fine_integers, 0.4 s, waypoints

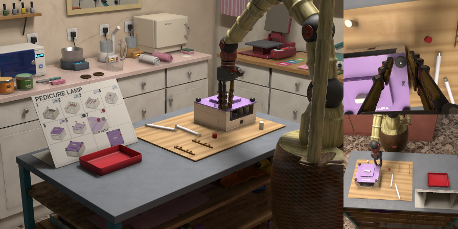R 570 -170 140, 1 0 -100, 19 98 0, 35. Base. Camera -692 1731 844, 61 -73 -31, -77 -64 0
56966,-16966,14007,2931,31167,-36,3533,0,0,0

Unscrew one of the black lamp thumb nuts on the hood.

56991,-16978,14051,17172,26243,-5,3535,31,40,0
